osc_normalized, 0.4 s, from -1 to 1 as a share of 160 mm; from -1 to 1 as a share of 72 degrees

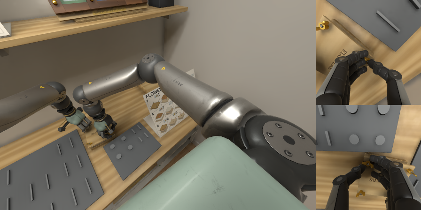R 552 9 73, 0 0 -100, -25 97 0, 18, tips 0 -16 145, 23 12 146, 0 20 148, -23 12 146. L 674 128 71, 0 -1 -100, 80 59 0, 2, tips 0 8 142, 23 -9 145, 0 -12 146, -23 -9 145. Base. Head -34 49. Camera 122 -43 692, 54 -37 -75, -56 -83 0

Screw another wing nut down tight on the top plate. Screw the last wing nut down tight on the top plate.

[0.001, -0.001, -0.016, 0.001, -0.001, 0.028, 0.96, 0.000, 0.000, 0.000, 0.000, 0.000, 0.000, 0.000, 0.000, 0.000, 0.000, 0.000, 0.000, 0.000, -0.001, 0.002, 0.000, 0.000, 0.000, 0.96, 0.000, 0.022, 0.013, 0.000, -0.011, 0.009, 0.000, -0.018, 0.011, 0.000, -0.009, 0.007, 0.000, 0.000, 0.000, 0.000, 0.000]
